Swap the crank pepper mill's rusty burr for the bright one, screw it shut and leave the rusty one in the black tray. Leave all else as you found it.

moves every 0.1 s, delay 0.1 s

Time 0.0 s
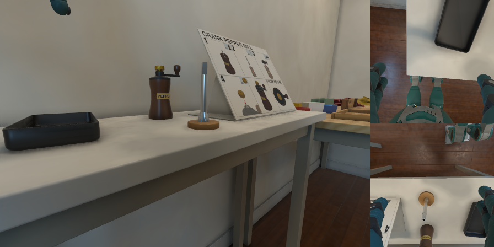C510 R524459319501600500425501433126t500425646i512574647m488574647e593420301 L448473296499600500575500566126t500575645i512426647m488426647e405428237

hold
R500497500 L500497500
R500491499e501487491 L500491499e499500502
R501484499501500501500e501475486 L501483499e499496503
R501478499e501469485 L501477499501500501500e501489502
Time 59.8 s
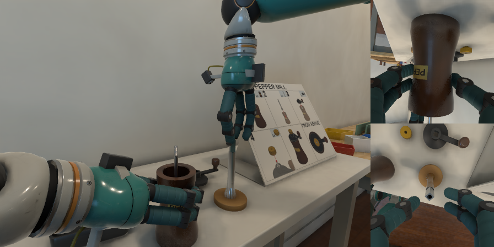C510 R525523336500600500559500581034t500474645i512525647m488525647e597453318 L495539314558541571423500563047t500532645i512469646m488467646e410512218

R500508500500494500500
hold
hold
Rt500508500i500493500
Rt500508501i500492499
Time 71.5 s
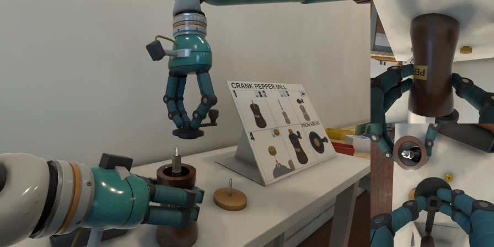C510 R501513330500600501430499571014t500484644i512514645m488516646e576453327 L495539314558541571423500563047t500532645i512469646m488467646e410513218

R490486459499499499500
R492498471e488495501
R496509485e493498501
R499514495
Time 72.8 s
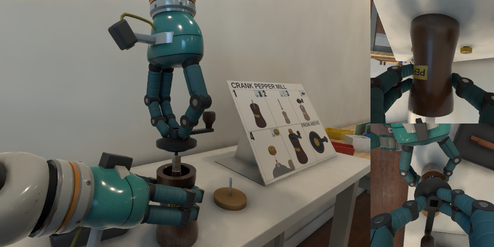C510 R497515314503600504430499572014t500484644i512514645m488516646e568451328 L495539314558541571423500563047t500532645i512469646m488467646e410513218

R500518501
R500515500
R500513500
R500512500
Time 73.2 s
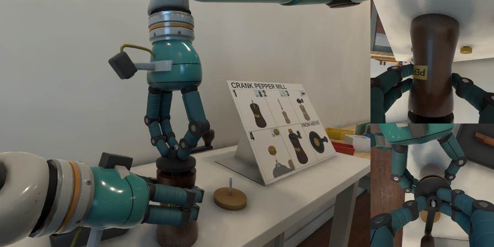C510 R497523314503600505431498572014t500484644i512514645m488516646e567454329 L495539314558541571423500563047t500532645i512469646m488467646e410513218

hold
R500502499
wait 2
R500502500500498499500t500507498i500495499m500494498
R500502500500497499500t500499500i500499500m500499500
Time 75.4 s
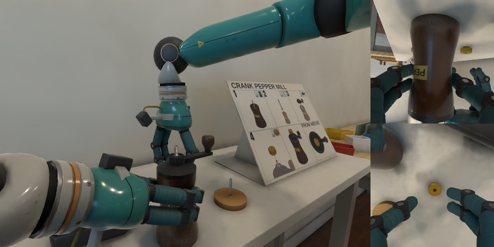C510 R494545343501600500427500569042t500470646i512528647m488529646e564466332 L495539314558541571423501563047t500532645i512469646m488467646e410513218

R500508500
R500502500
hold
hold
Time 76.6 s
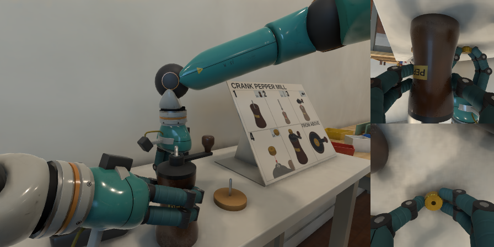C510 R494555343500600501427500569019t500482646i512517647m488519647e563471332 L495539314558541571423500563047t500532645i512469646m488467646e410513218

Rt500514494i500491496m500490496
Ri500490497m500489496
R500500500t500512495
R500498500t500513495
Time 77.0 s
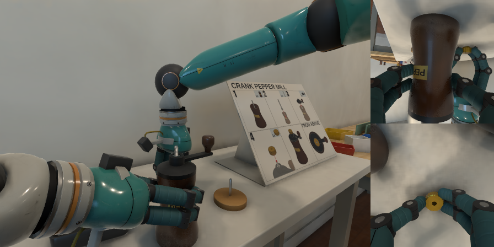C510 R494555343500600501427500569017t500483645i512516646m488519646e563471332 L495539314558541571423500563047t500532645i512469646m488467646e410513218

R500487500500497500500
R500474498500494500500
R501461493500490500500
R502453487499486500500
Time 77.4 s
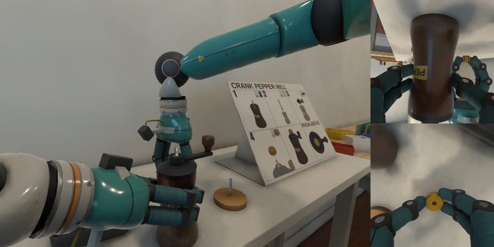C510 R494547343500600501423500564017t500483645i512516647m488519646e564468332 L495539314558541571423500563047t500532645i512469646m488467646e410513218

R503450481499484500500t500512496i500491497
R503452475500484500500t500511496e509477494
R504455469500484499500m500490497e507477494
R505458465499484499500i500492497
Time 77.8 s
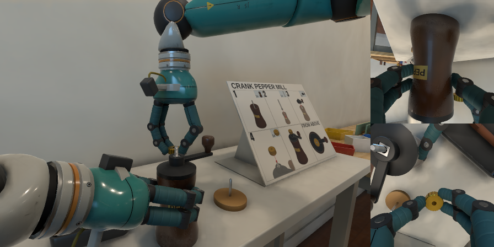C510 R495526334499600501410499544017t500483645i512516647m488518646e569459330 L495539314558541571423500563047t500532645i512469646m488467646e410513218

R505466463499484499500
R504473464500486500500t500511496
R504486471500489500500m500491497
R503498480499492500500t500510496i500493497
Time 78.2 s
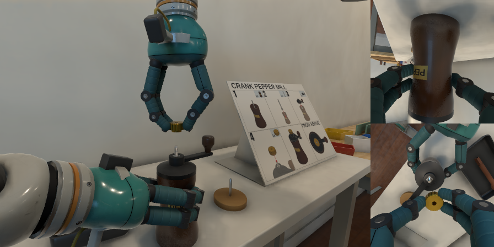C510 R497512318499600501403499523017t500483645i512516646m488519646e571452328 L495539314558541571423500563047t500532645i512469646m488467646e410513218

R501508490
R500513497
R500509500t500511496i500492498m500490497
R500503500t500512495i500491497
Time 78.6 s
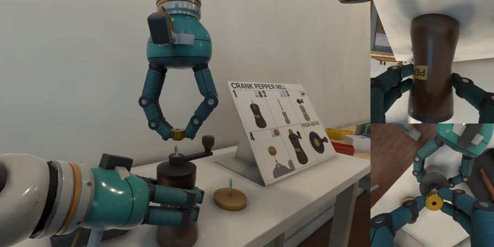C510 R498515314500600500402500518017t500483645i512516646m488519646e571453328 L495539314558541571423501563047t500532645i512469646m488467646e410513218

Rm500489496
hold
R500501500
R499503500
R498506500
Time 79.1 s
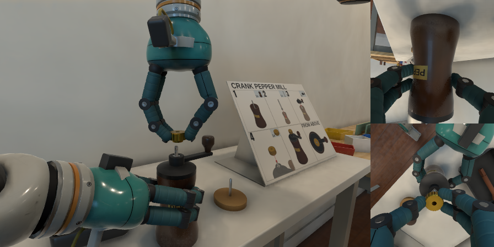C510 R498516314500600500402500518017t500483645i512516646m488518646e571453328 L495539314558541571423500563047t500532645i512469646m488467646e410513218

R498507500
R499508500
R500508500
R500507500500504500500
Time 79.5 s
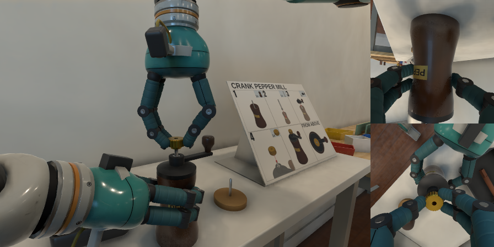C510 R497519314500600500402500518017t500483645i512516646m488518646e570454328 L495539314558541571423500563047t500532645i512469646m488467646e410513218

R500504500500524500500e498497499
R499501500500546500500e499495499
R499500501500557500500
R500500501500559500500t500513495
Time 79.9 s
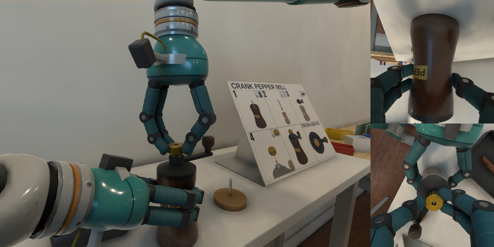C510 R497521314500600500414500551017t500483645i512516646m488518646e570454328 L495539314558541571423500563047t500532645i512469646m488467646e411513218

R500500501501559500500t500514495i500491497e499495499
R500500501501559500500
R500500501500559500500
R500500502500559500500e500496499
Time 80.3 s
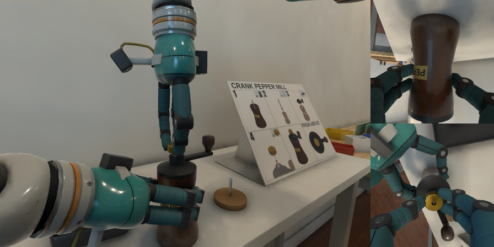C510 R497520314500600500485500599017t500483645i512516646m488518646e569452328 L495539314558541571423500563047t500532645i512469646m488467646e411513218

R501500502500560500500
R501500501500560500500e500494498
R501500501500559500500t500513495i500492498
R501500501501559500500
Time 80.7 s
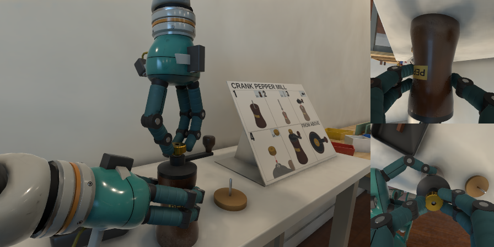C510 R496520314500600500568500574017t500483646i512516646m488518646e569451328 L496539314558541571423500563047t500532645i512469646m488467646e411513218

R501500502501559500500
R501500501500559501500t500512495i500493497m500491497e501495498
R501500501500559501500
R501500500500559500500t500511496i500494498
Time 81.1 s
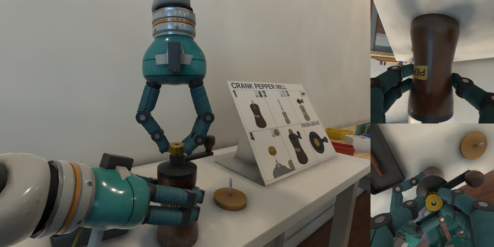C510 R496520315500600500600500494017t500483646i512516647m488518646e569449327 L496539314558541571423500563047t500532645i512469646m488467646e410513218

R501500500500559500500e500495498
R501500500500559500500t500512495i500493497
R501500500500559500500
R501500500500559501500e500496498
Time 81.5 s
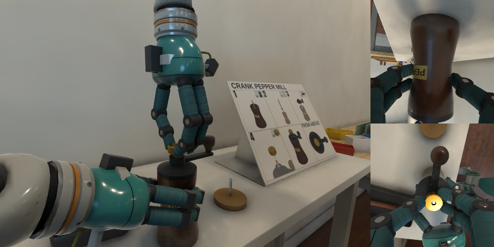C510 R497521315500600500558500419017t500483646i512516646m488518646e569447326 L495539314558541571423500563047t500532645i512469646m488467646e411513218

R501500500500558501500
R501500499500559500500t500514495i500491498m500489497
R500500499500559500500i500491497m500488496e498494498
R500500499500555500500t500514494
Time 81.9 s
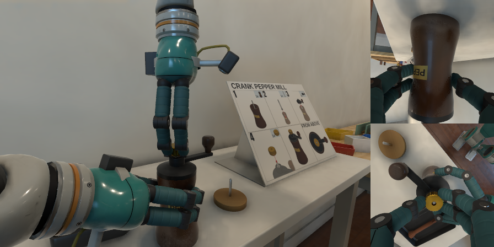C510 R497521315500600500474500403017t500483645i512516646m488518646e569446326 L495539314558541571423500563047t500532645i512469646m488467646e410513218

R500500499500534500500t500513495
R500500500500512500500t500511496i500493498m500491497
R499500500500502500500m500490497
hold
